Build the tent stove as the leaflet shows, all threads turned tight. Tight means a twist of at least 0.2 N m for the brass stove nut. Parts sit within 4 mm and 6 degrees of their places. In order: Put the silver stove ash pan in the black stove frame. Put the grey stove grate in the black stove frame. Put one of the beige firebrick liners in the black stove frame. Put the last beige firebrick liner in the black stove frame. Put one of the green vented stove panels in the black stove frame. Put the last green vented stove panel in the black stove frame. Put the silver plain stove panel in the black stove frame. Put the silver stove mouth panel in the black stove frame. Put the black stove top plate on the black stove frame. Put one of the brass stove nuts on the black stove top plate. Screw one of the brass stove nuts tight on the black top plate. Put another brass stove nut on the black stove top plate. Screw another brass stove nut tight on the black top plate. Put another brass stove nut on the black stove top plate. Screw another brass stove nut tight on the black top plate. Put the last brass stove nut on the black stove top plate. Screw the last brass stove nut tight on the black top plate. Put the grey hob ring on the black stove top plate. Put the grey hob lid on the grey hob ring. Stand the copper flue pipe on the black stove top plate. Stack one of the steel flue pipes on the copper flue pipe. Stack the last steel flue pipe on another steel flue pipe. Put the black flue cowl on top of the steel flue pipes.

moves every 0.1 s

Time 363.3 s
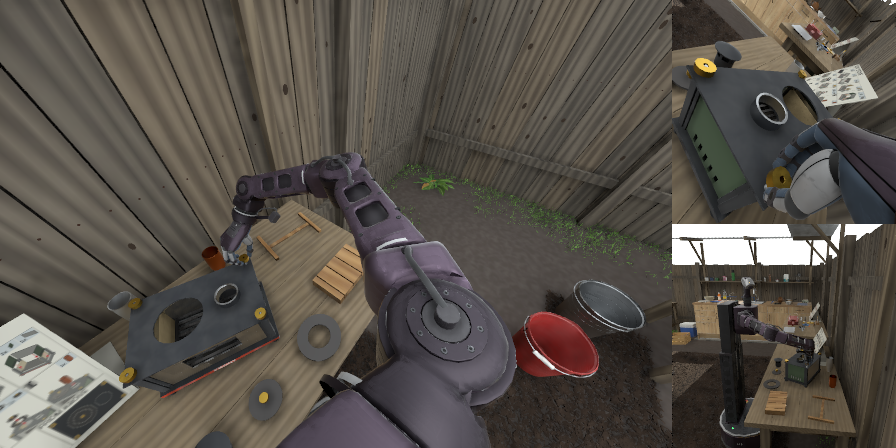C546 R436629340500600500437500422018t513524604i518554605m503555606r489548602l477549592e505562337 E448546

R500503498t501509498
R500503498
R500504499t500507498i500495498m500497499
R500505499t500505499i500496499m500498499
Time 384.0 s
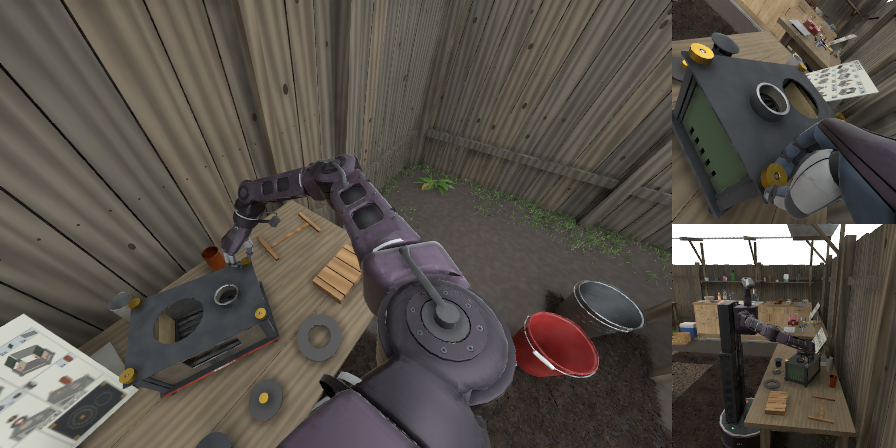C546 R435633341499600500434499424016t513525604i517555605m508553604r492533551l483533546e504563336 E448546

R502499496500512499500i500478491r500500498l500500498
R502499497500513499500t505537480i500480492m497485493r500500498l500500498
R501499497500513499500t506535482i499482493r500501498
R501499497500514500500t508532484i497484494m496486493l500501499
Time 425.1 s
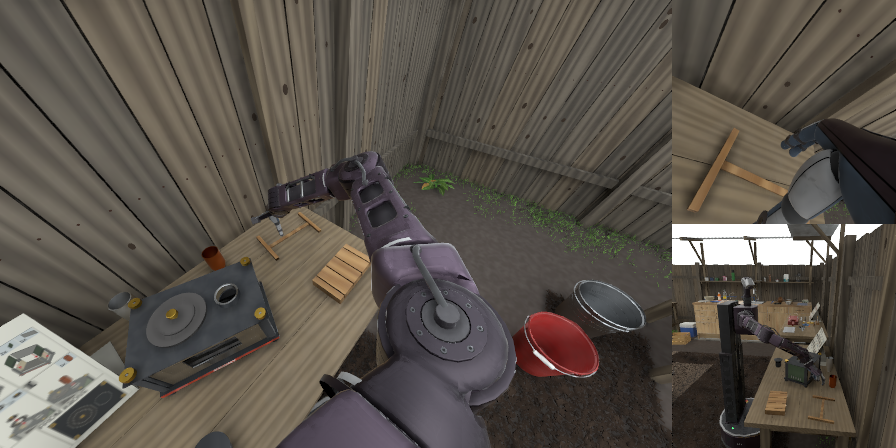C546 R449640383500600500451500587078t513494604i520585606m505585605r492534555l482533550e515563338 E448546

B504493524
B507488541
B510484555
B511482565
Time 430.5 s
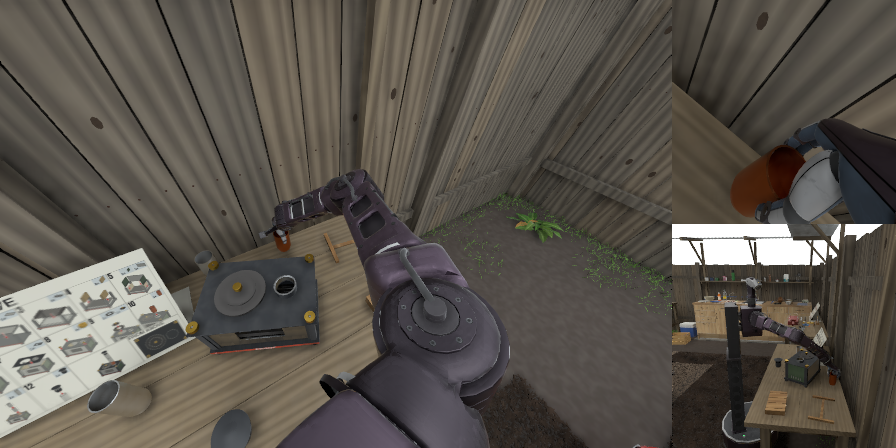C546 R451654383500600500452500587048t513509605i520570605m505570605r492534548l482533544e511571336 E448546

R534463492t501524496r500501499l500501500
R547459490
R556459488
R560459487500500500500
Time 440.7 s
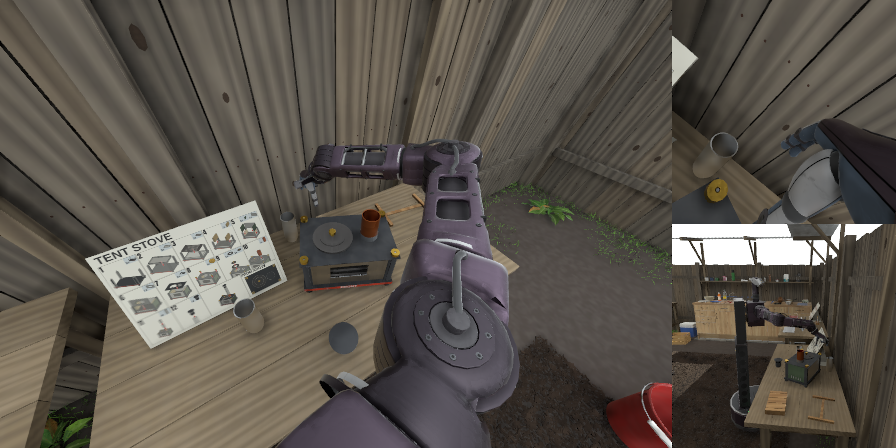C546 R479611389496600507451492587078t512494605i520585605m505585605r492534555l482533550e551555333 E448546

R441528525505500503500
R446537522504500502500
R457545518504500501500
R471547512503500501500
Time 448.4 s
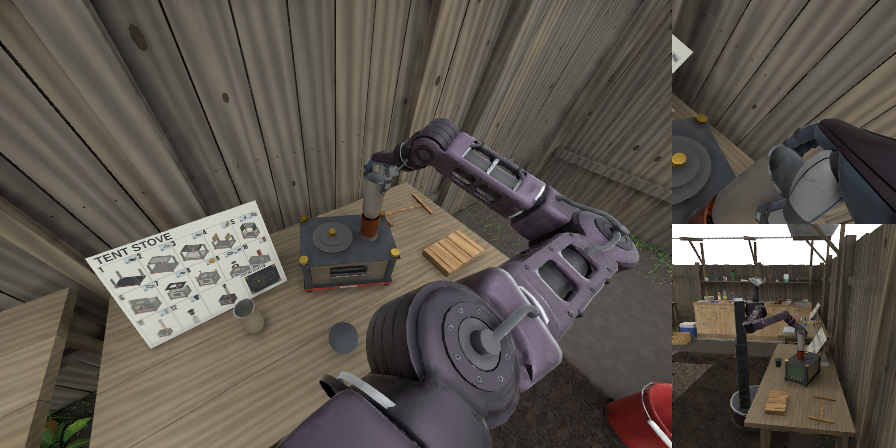C546 R526585368492599514452484586048t513508605i520570605m506569605r492534548l482534544e588565298 E448546

hold
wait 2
R499500499
R499503500498500500500
R499504500
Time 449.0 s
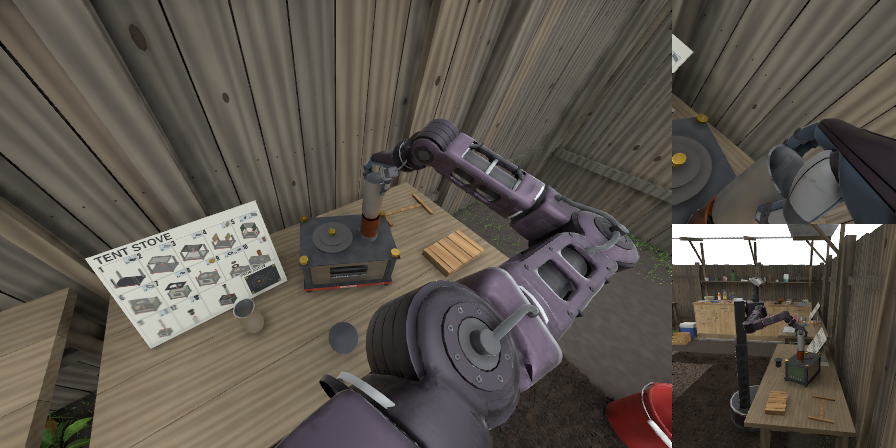C546 R526586368492599513452485586048t513508605i520570605m506569605r492534548l482534544e588564298 E448546

R499504500
R499503500t503524496r500501499l500501499
R499503499
R499503499
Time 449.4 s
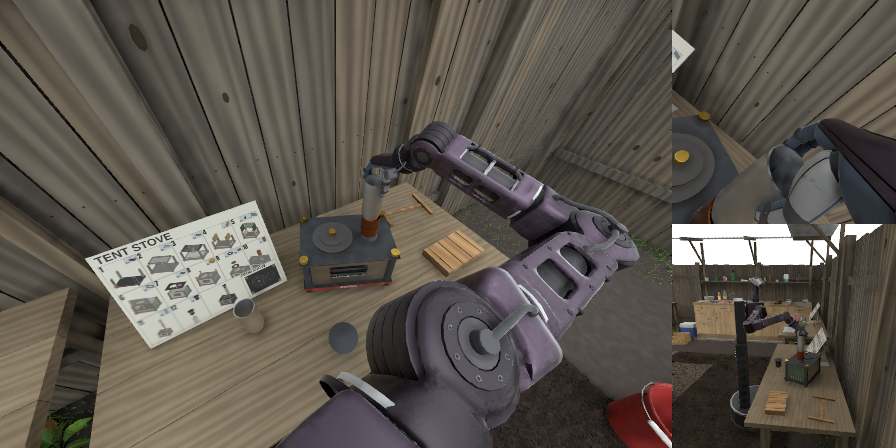C546 R526588368492599512452486586048t514508605i520570605m506569605r492535547l482535543e588564298 E448546

R499504499
R499505500
R499506500
R499506499
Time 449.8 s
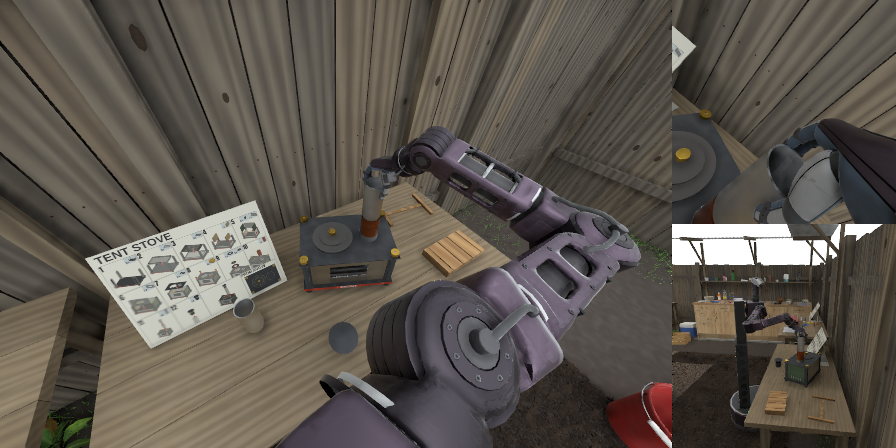C546 R526590368492599512452486586048t514508605i520570605m506569605r492535547l482535543e589565298 E448546

R498504499
R498502499
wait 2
R499501500t500513499i499493500m500494499
Rt500499500i500499500m500499500
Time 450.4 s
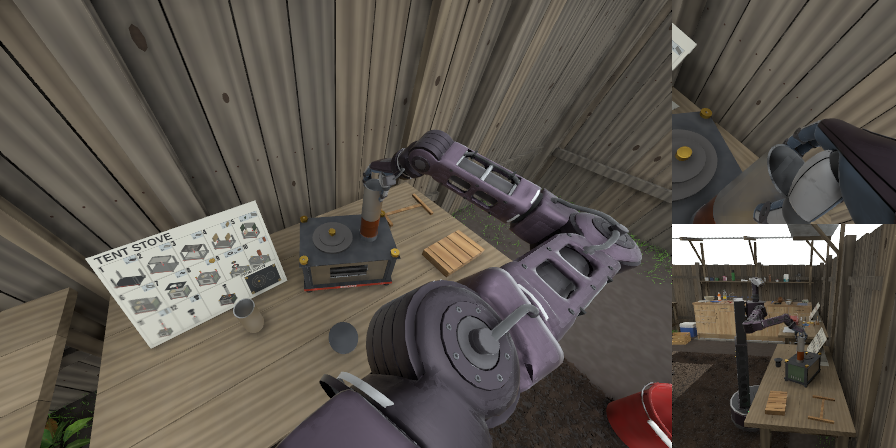C546 R526591368492599512452486586050t514507605i520570605m506570605r492535547l482535543e589565298 E448546

Rt500498500i500502500m500502500
Rt500496500i500504500m500504500
Rt500491500i500510500m500511500r500500501l500500501
Rt499490500i500509500m500510500r500499503l501498502
Rt499494500r500499506l500498504
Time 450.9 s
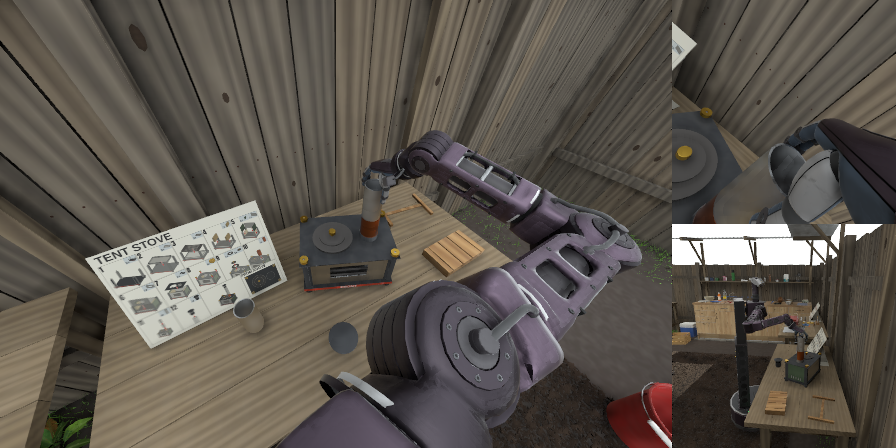C546 R526591368492599512452486586068t514498605i520579606m506579605r492535548l482534544e589565297 E448546

Rt499499500m500502500l500499503
hold
Rr500500502l501500501
Rr500500502l500500501
Rl500500501
Rr500500502l500500501
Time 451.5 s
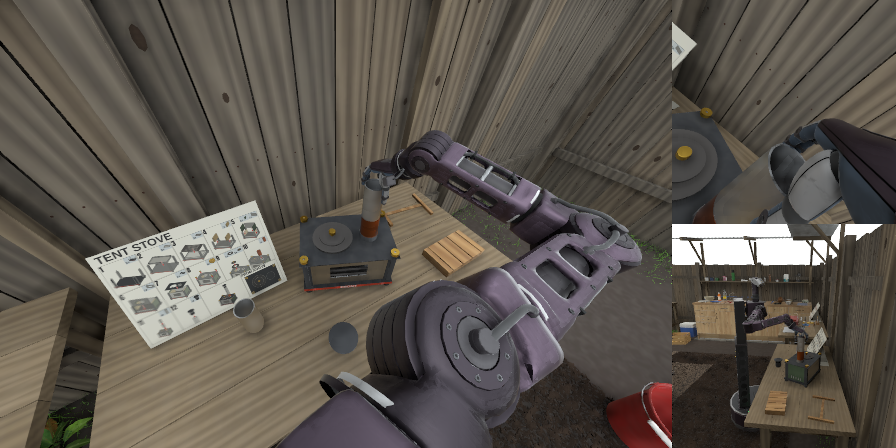C546 R526591368492599512452486586071t513497605i520581605m506581605r492534554l482533548e589565297 E448546

R499498499t500497500i499504500m500504500l500500501
R499488499l500500501e498501503
R498477499l501500502e497498506
R496470499500499499500t500499500e496496509
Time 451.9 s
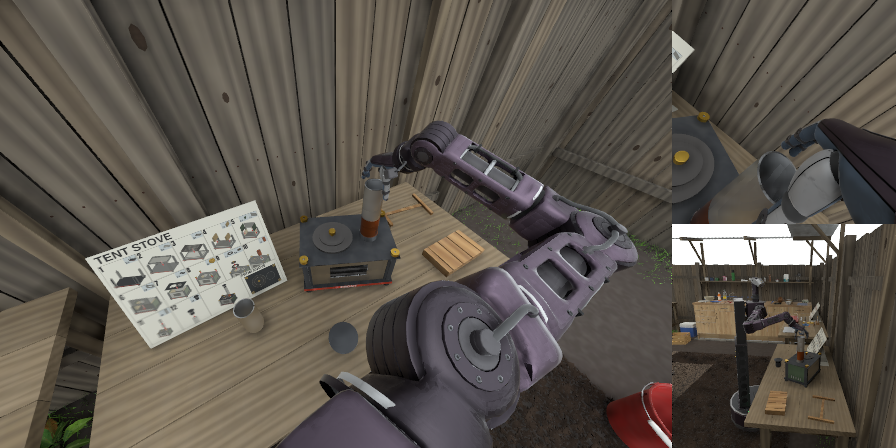C546 R526586368492599512452486586078t513494605i520585605m506585605r492534556l482533549e588565298 E448546

R492471496499498499500e497489509
R480479488499495499500e496486510
R467491479498491498500e497482510
R455509472497487498500e492483514
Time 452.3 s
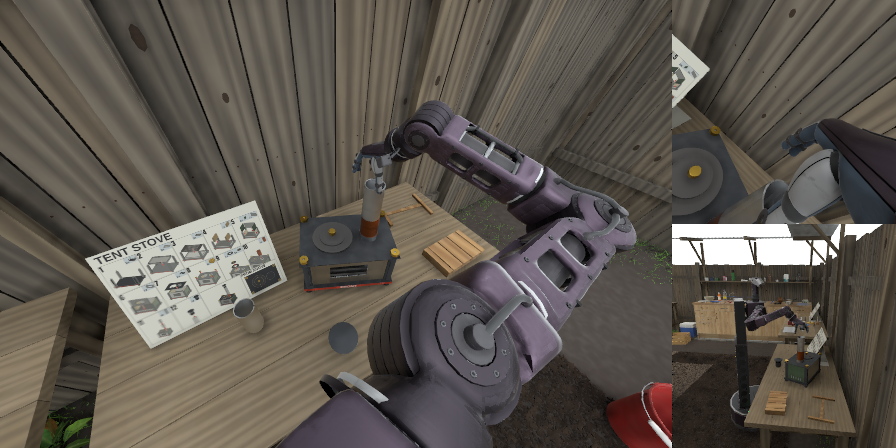C546 R520579364493599510446488583078t513494605i519585605m506585605r492534556l483533550e587560302 E448546

R448524468496484497500
R446533467496481496500
R447537467496479496500
R447538467496477496500
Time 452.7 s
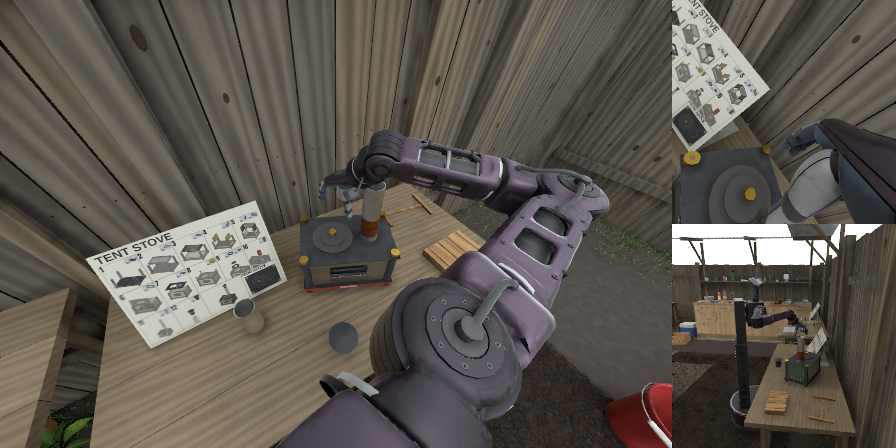C546 R498592350497600503425496566079t513494605i519585605m506585605r492534556l483533550e581555311 E448546

R447538467496477495500
R446538467496476494500
R447538467496476494500
R447538467497476495500
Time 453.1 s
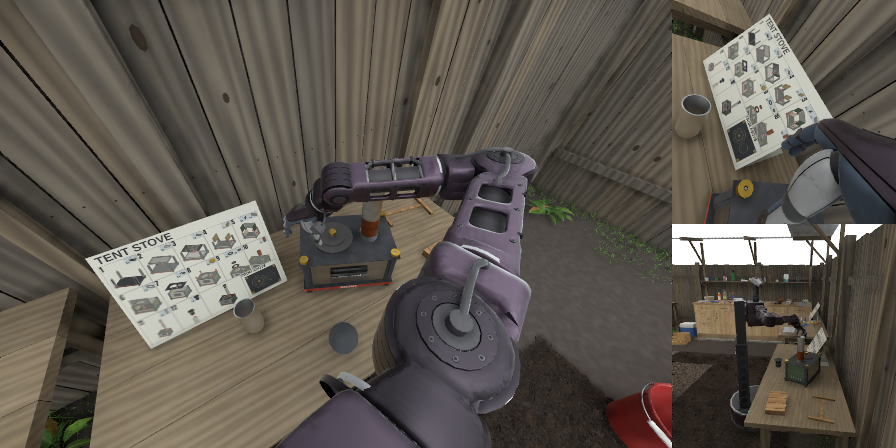C546 R478607337505600498408506538079t513494605i519585605m506585605r492534556l483533550e566554325 E448546

R448539467498477495500
R447538466499477494500e434506530
R447538466499478494500
R448537467500480495500
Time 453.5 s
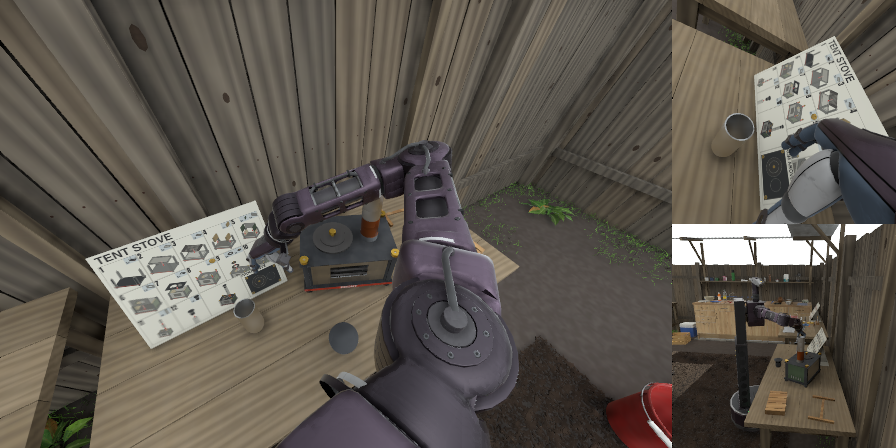C546 R458622324514599499401514509079t513494605i519585605m506585605r492534556l483533550e541556337 E448546

R449538466500482496500
R454534469500486497500
R462528474500490497500
R473519482501493499500e462510496
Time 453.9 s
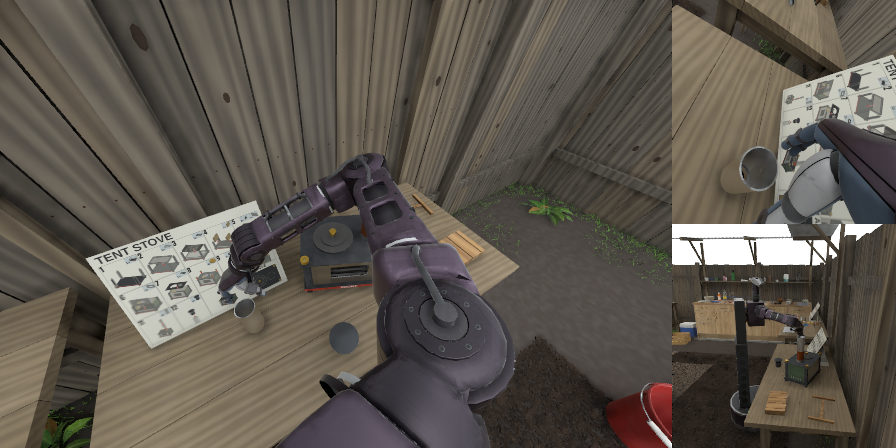C546 R443634314519598501402519492079t513494605i519585605m506585605r492534556l483533550e516563339 E448546

R484511488501496500500
R492504494
hold
R500500499500500500500
hold
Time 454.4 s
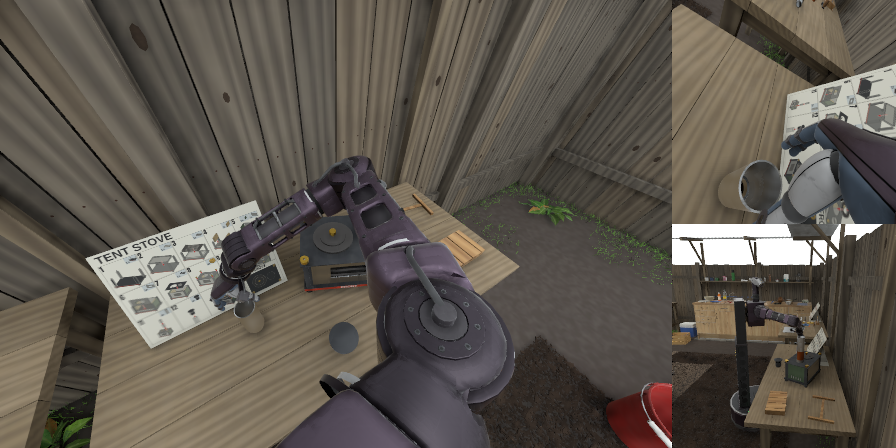C546 R438637312519598502402519489079t513494605i519585605m506585605r492534556l483533550e510564338 E448546

hold
R500509500
R501519500
R502527499
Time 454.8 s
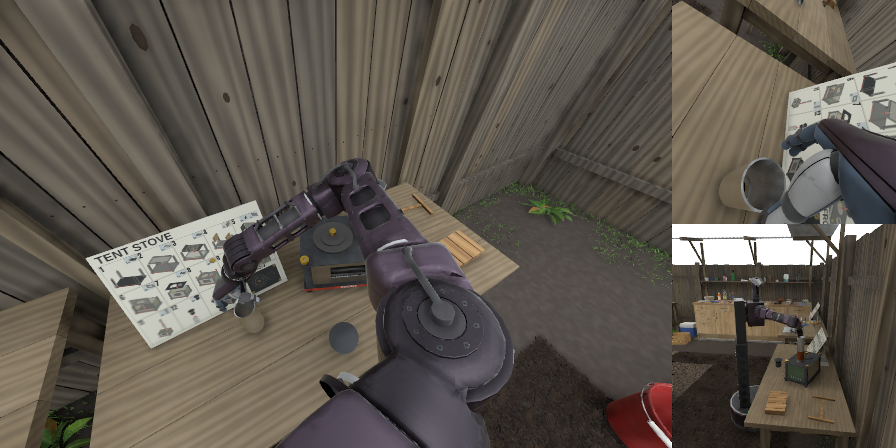C546 R438641312519598502403519489079t513494605i519585605m506585605r492534556l483533550e509566337 E448546

R502528499
R501523499
R500516499
hold
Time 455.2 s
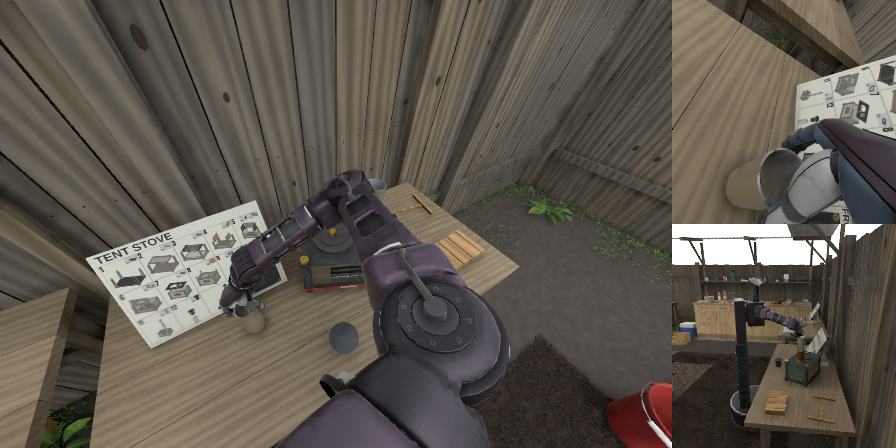C546 R439650312519598502403519489079t513494605i519585605m506585605r492534556l483533550e508571336 E448546

R500503499
hold
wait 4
R501499498
hold
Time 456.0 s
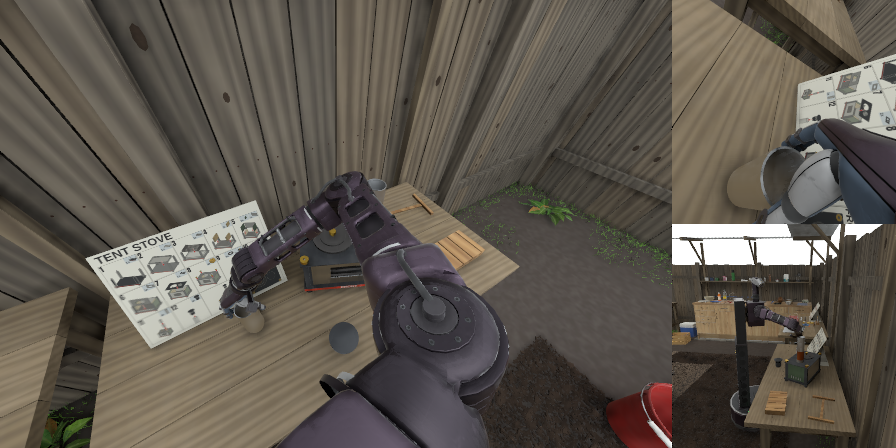C546 R439651312519598502403519489079t513494605i519585605m506585605r492534556l483533550e508572336 E448546

hold
hold
Rt500505500i500494500m500494500
Rt500511500i500488500m500488500
Rt500511500i501489500m500488500
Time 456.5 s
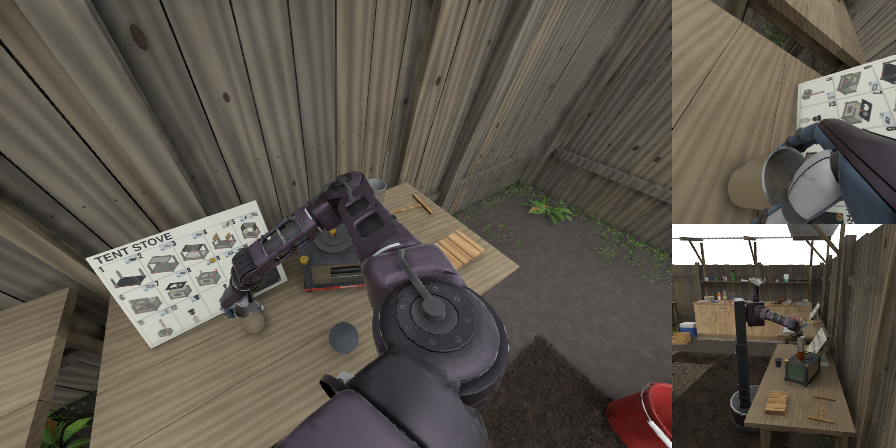C546 R439651312519598502403519489067t513499605i519578606m506579605r492534556l483533550e509572336 E448546

Rt500509500i501490500m500488500
Rt500510500i500495500m500495500
Rt500499500i500501500m499500500
Rt500507500i499498500m500497499r500500499l500500499
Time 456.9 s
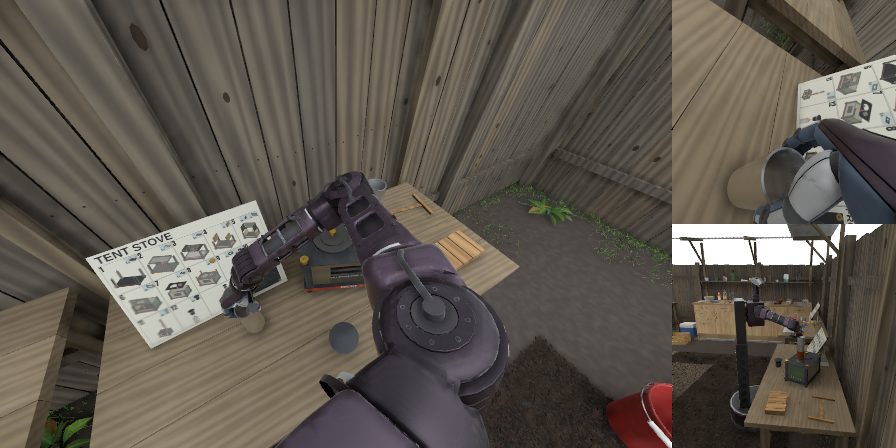C546 R439650312519598502402519489054t513506605i520572606m505572606r492534556l483533550e508572336 E448546

Rt501515498i499493499m500491498r500500497l500500498
Rt501523497i499489499m500488498
Ri499489499l500500498
Rt501523497i499487499m500486498r500500498l500500498
Rm500486497r500500498
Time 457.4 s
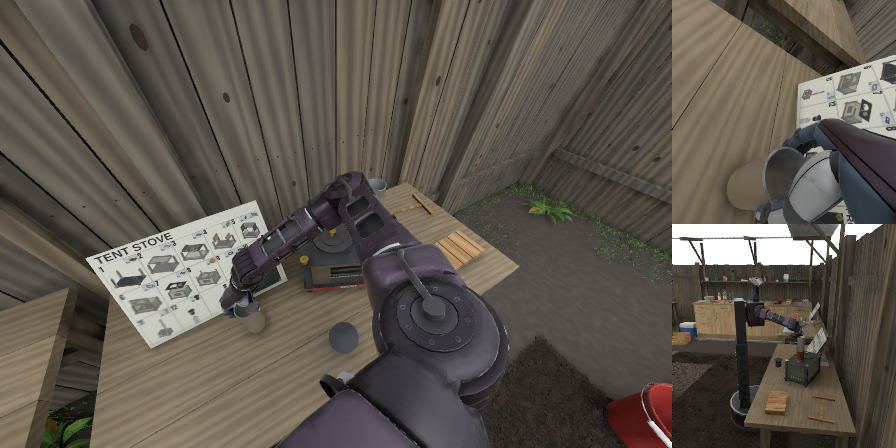C546 R439650312519598502402519489049t513508605i520570605m505570605r492534552l482533547e508572336 E448546

Rt501523496r500500498l501500498
hold
R500495499r500500498l500501498
R500487499
R498477499
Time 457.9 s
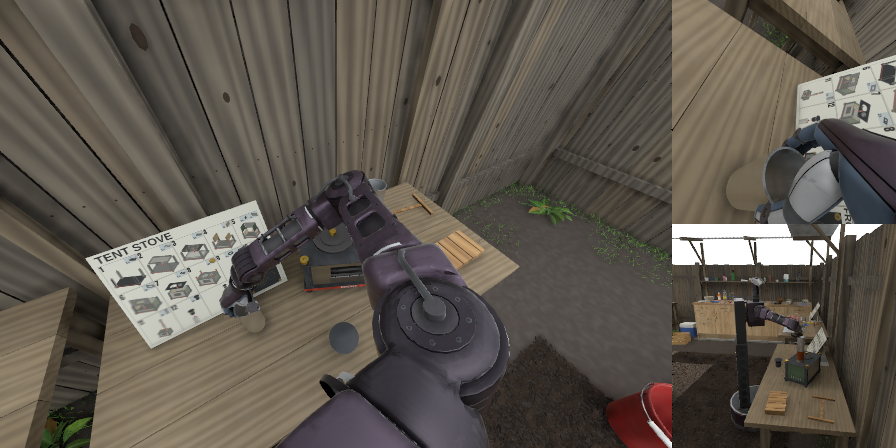C546 R439650312519598502403519489049t513508604i520570605m506570605r492534550l482534545e509571336 E448546

R497469497r500501498l500501499e501482504
R493458496500501500500e498476504
R489447494500502500500e497472504
R486439493500502500500e496470503
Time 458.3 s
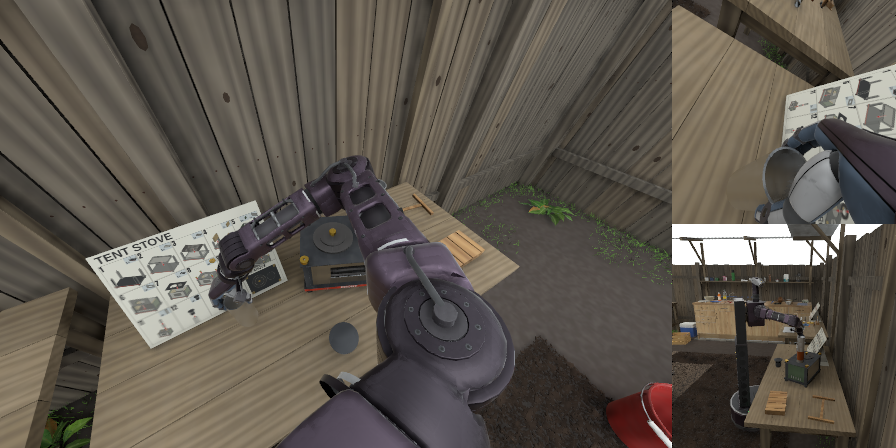C546 R437634311519598502402519490049t513508604i520570605m506570605r492535548l482535544e509563338 E448546

R485436492500502500500r499501499l500500499e492468501
R484435492500503500500
R483435492500503500500
R482434492500503500500
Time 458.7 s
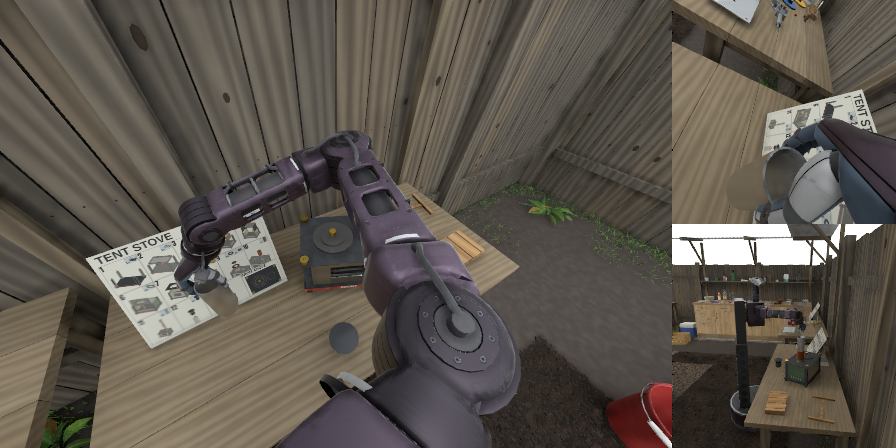C546 R431609308519598501402519494049t513508604i520570605m506570605r491535547l482535543e505551338 E448546

R482435491500503500500
R482434491500504500500e484464491
R483435491500503500500e484463489
R483435492500503500500e485457485
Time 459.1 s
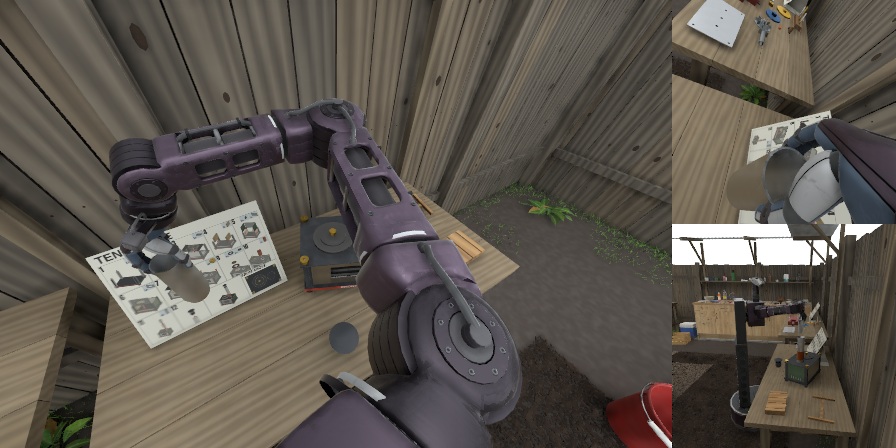C546 R424584306519598500402519498049t513508604i520570605m506570605r491536547l482535543e499537335 E448546

R483435491500503500500e487452481
R483436492500503500500e488448476
R484439491500502500500e490450473
R486447493e492457473
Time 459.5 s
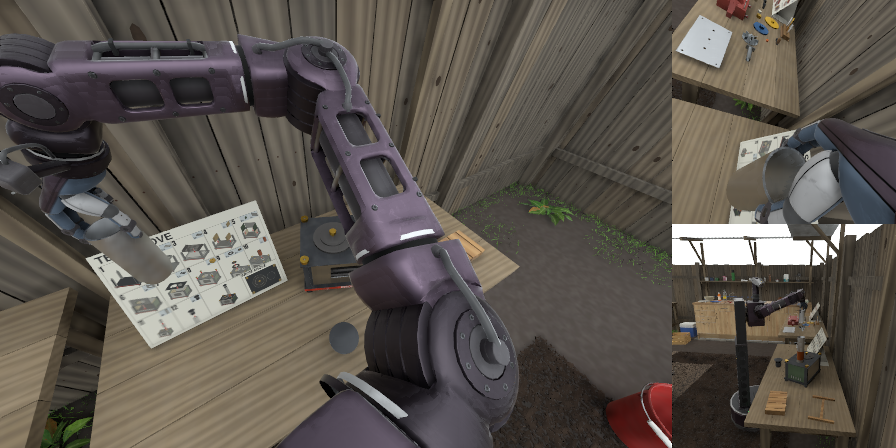C546 R418562303519598500402519501049t513508604i520570605m506570605r491536547l482535543e495518326 E448546

R490460494500501500500e495468477
R494475496e497480485
R497488498
hold
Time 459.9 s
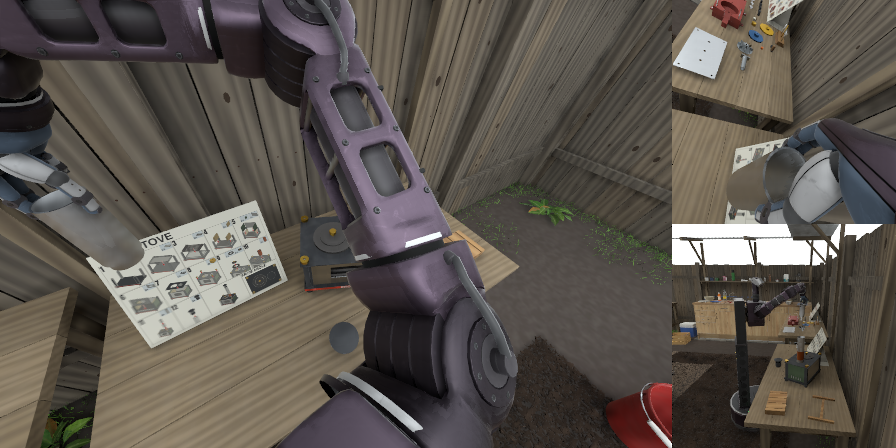C546 R414548302519598499402519502049t513509604i520570605m506570605r491536547l482535543e493509320 E448546

hold
hold
hold
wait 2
R501500498
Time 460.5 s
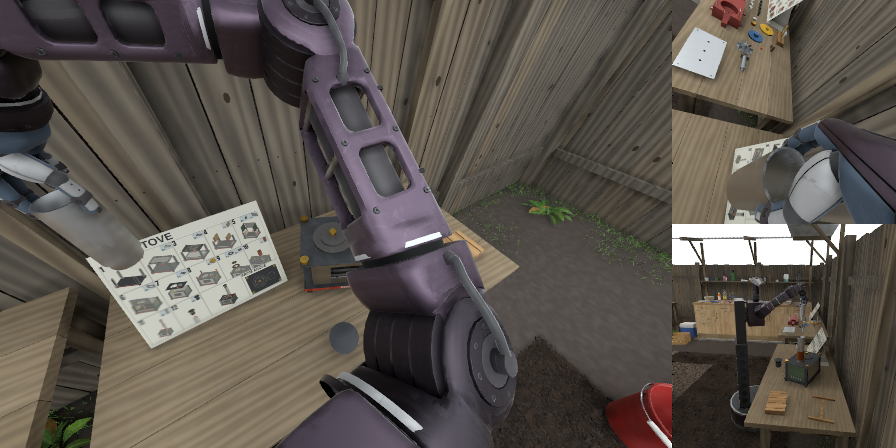C546 R414548302519598499402519502049t513509604i520570605m506570605r491536547l482535543e493509320 E448546

hold
Rt500523496r500501500
hold
hold
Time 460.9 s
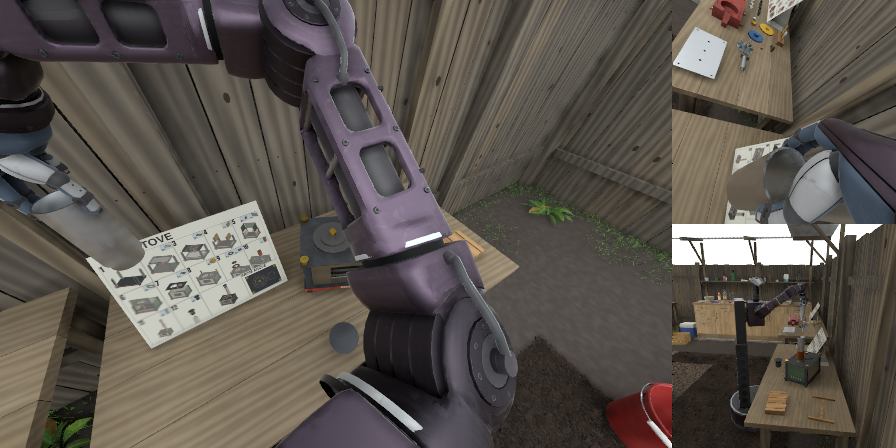C546 R414548302519598499402519502049t512508604i520570605m506570605r491536547l482535543e493509320 E448546

B500498497
B499493488
B499486475
B498479461
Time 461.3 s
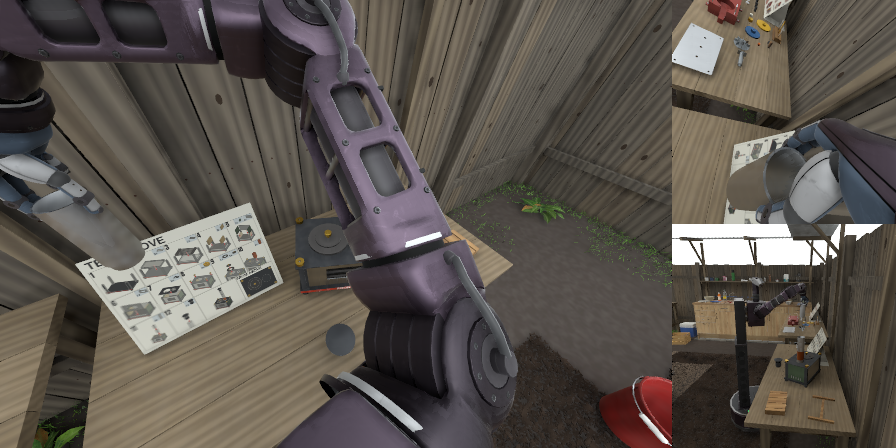C546 R415549302520598499402520502049t512508604i520570605m506570605r491536547l482535543e496509321 E448546

B497472450
B496467439
B496463432
R501498498 B495460425
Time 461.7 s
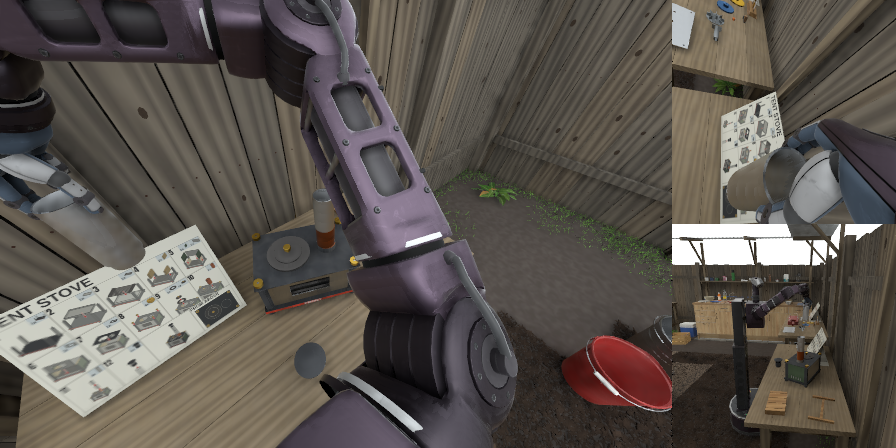C546 R415549302519598499402519502049t512508604i520570605m506570605r491536547l482535543e494509320 E448546

B494458423
B494457421
B494457422
B495460427
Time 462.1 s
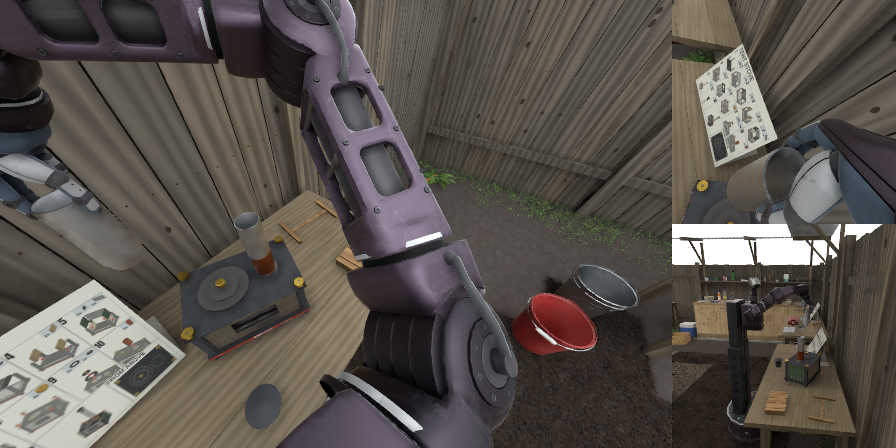C546 R415548302519598499402519502049t512508604i520570605m506570605r491536547l482535543e498509322 E448546

B495464434
R499499496501500500500 B496469442
B497474452
B498480463
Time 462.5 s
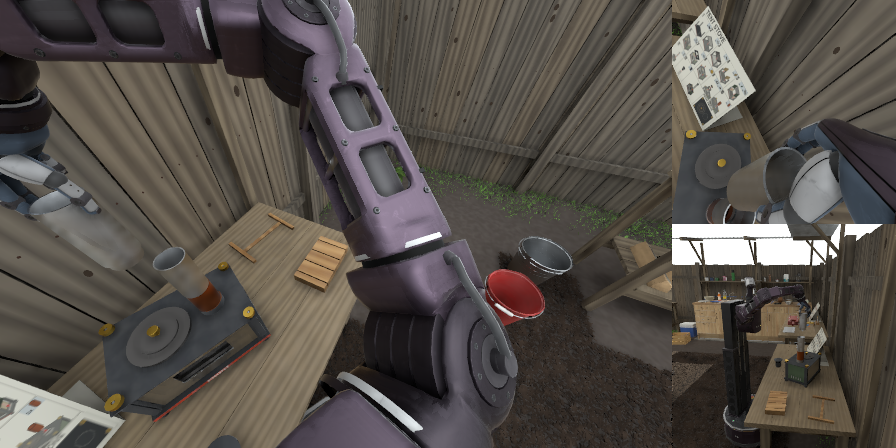C546 R414548301519598499402519502049t512508604i520570605m506570605r491536547l482535543e495509320 E448546

Rt502523497 B499488477
hold
hold
hold
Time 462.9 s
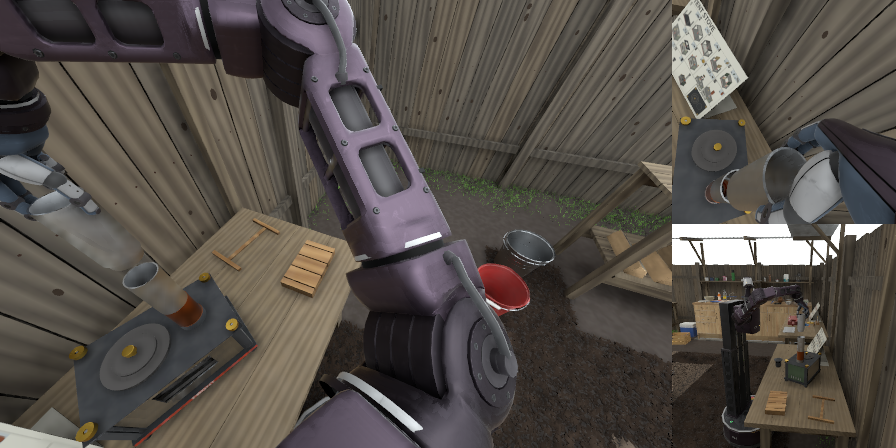C546 R414548301519598500402519502049t512508604i520570605m506570605r491536547l482535543e492509319 E448546

hold
hold
R502499500 E501500
E518500
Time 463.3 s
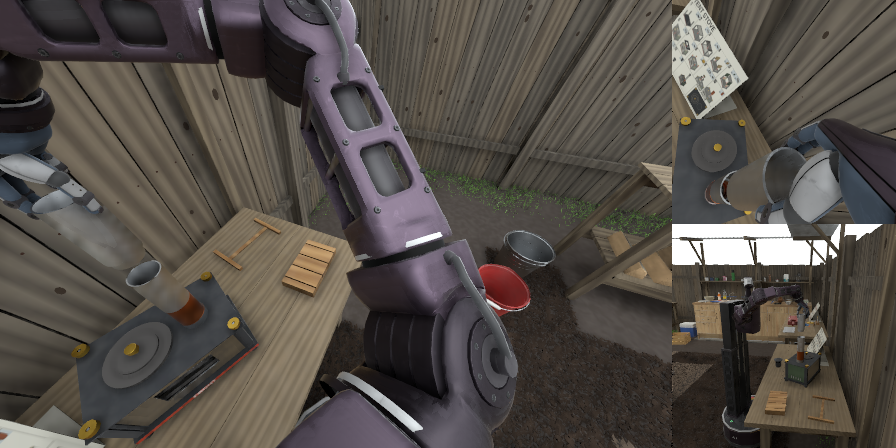C546 R414548302519598500402519502049t512508604i520570605m506570605r491536547l482535543e493509320 E448546

E547500
E583500
E610500
E621500
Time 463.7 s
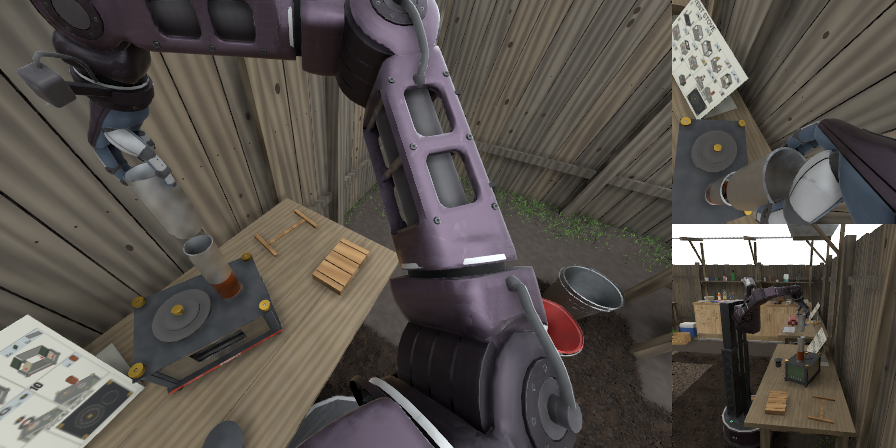C546 R437548322518598494406519529049t512508604i520570605m506570605r491536547l482535543e518509318 E464546

E612500
E587500
hold
hold
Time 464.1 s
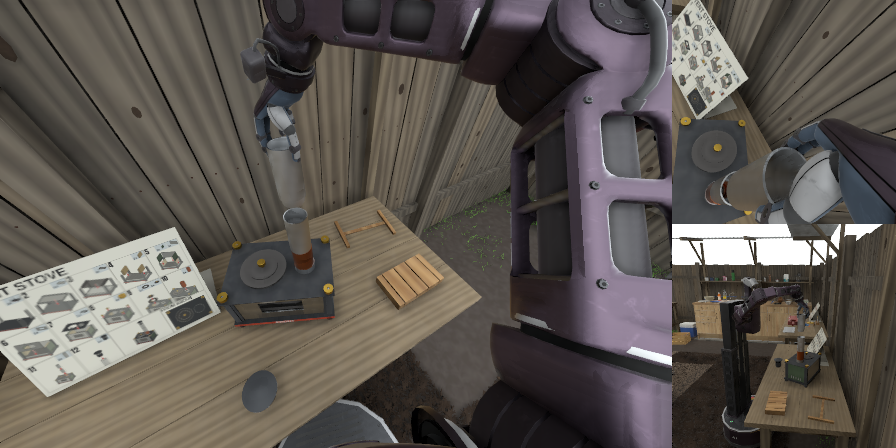C546 R477548339515598488424519562049t512508604i520570605m506570605r491536547l482535543e551509305 E486546

Rt503523496
hold
hold
hold
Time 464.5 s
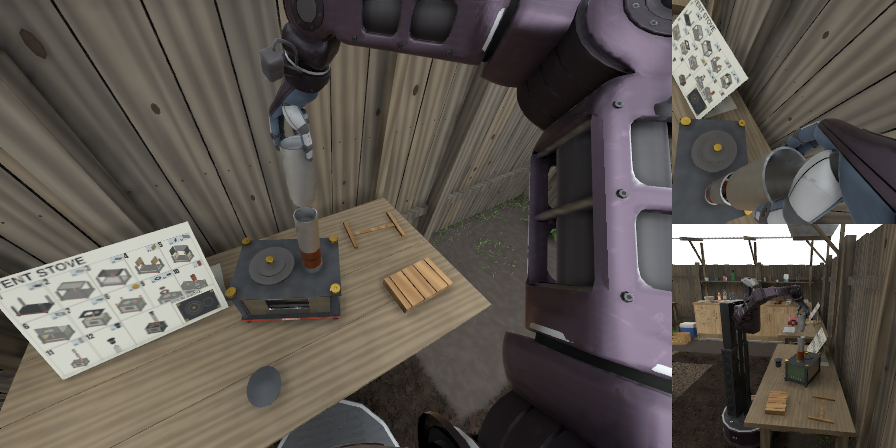C546 R483548340514598487427519565049t514508604i520570605m506570605r491536547l482535543e554509302 E489546

hold
R499510499501500501500
R499521499502500501500
R500526500502500501500
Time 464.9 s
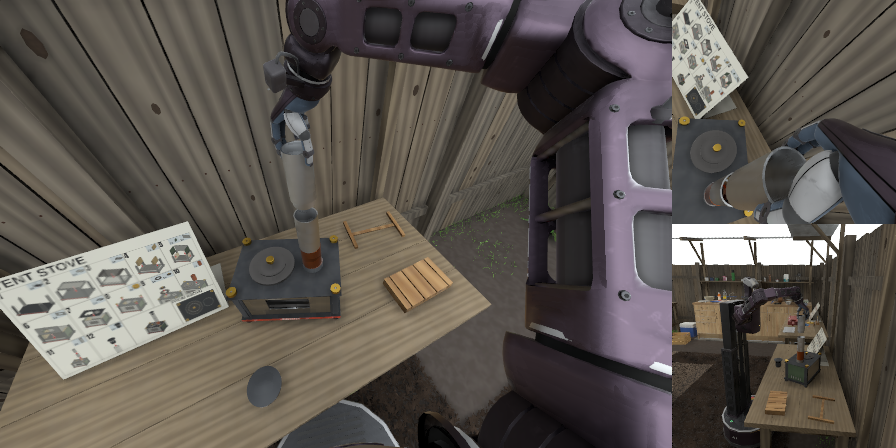C546 R483552340513598488427518566049t514508604i520570605m506570605r491536547l482535543e556511303 E489546

R499522500502499501500t500523497
R499512499
R499504498
R499499498
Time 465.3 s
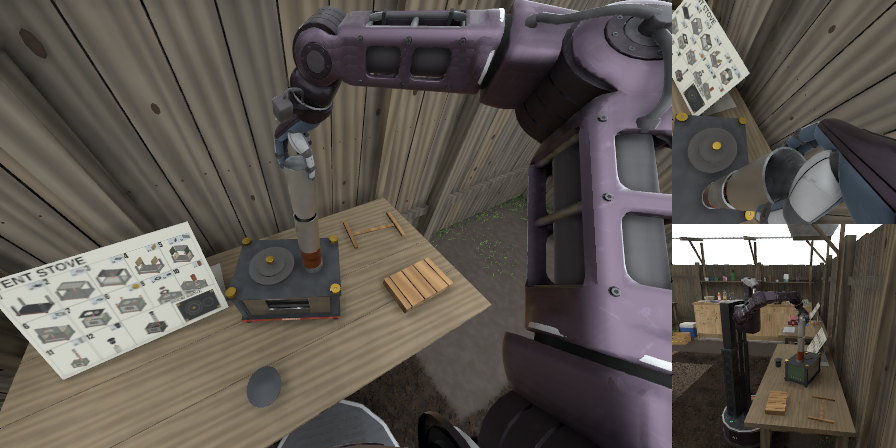C546 R483558340513599490426516565049t513508604i520570605m506570605r491536547l482535543e557513304 E489546

hold
hold
hold
hold
R499501498
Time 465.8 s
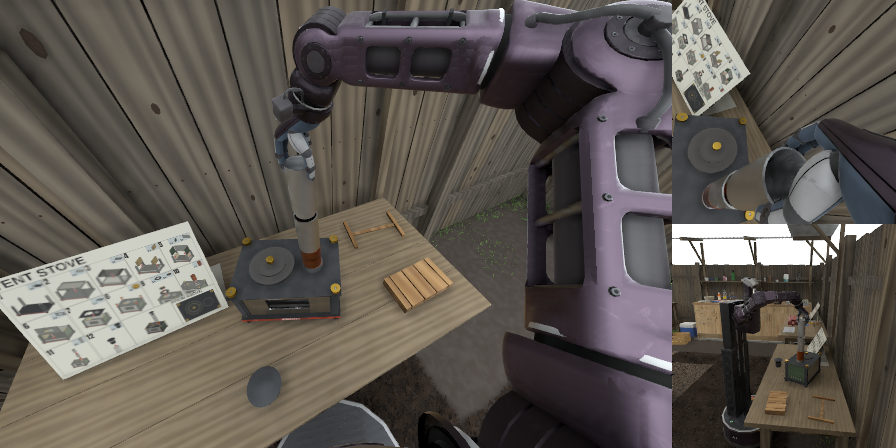C546 R483558340513599490426516565049t513508605i520570605m506570605r491536547l482535543e557513304 E489546

R499504498
R499505498
R499504499
R499503499
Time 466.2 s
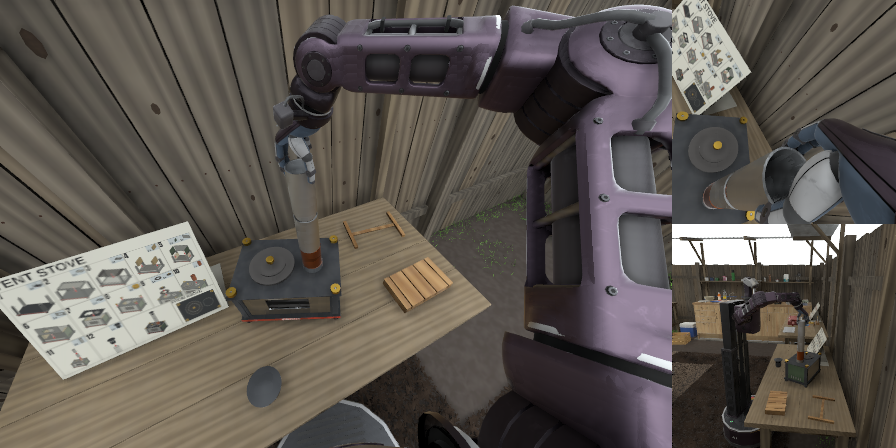C546 R483560340513599490426516565049t513508605i520570605m506570605r491536547l482535543e557514305 E489546

R499503499
R499504498
R499504498
R499505499
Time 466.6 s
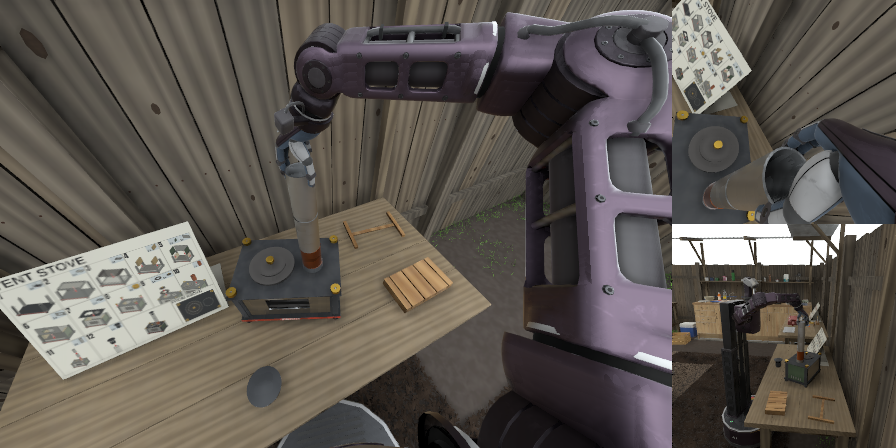C546 R483562340512599490426516565049t513508605i520570605m506570605r491536547l482535543e558515305 E489546

R499505499
R499504498e500499499
R499503498e501498499
hold
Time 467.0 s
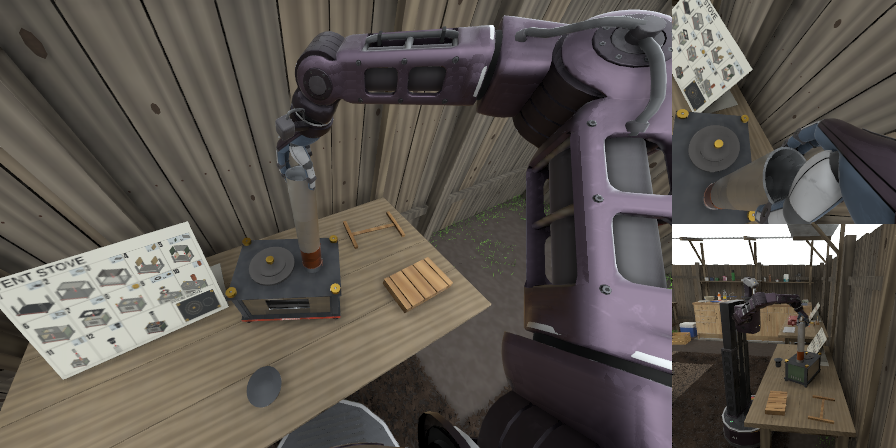C546 R483564340512599490426516565049t513508605i520570605m506570605r491536547l482535543e558515305 E489546

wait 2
Rt501518498i499491499m500490498
Rt500506500i500497500m500497500
Rt500499500i500501500m500501500
Rt500497500i500503500m500503500
Rt500495500i500505500m500505500
Rt500490500i500511500m500511500r500498502l500500502
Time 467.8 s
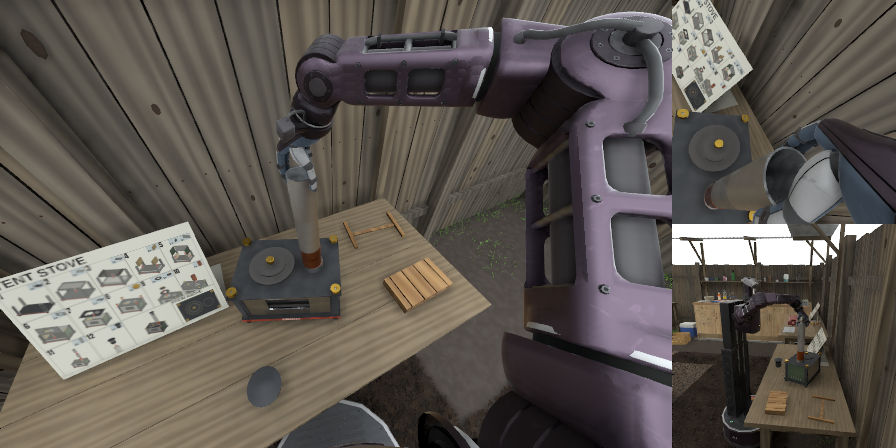C546 R483564340513599490426516565058t513504605i520574606m506575606r491536547l482535543e558515305 E489546

Rt500492500i500508500m500508500r500499502l500499502
Rt500496500m500504500r500498505l501498505
Rr500500504l500499503
Rr500500502
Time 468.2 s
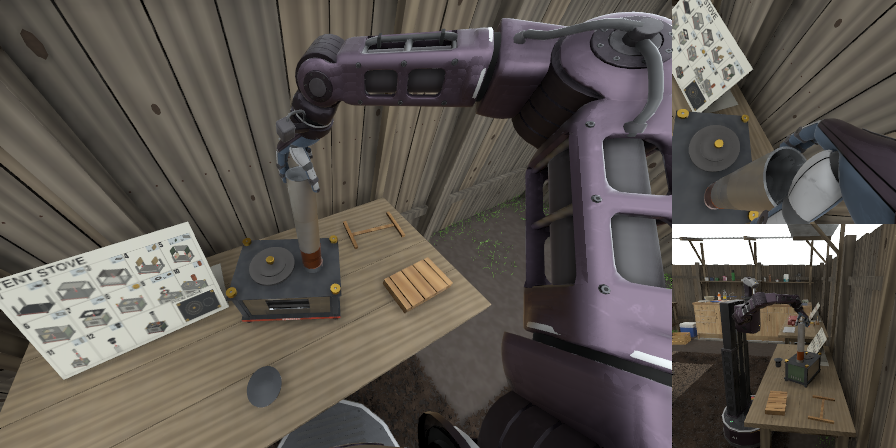C546 R483564340512599490426516565071t512497605i520581606m506581606r492534552l482533547e558515305 E489546

Rr500500502l500500501
Rl500500501
hold
Rr500500502l501500501
R499494499t500492499i500508499m500509500l501500501
R499483499l500500501
R499473498l500500501
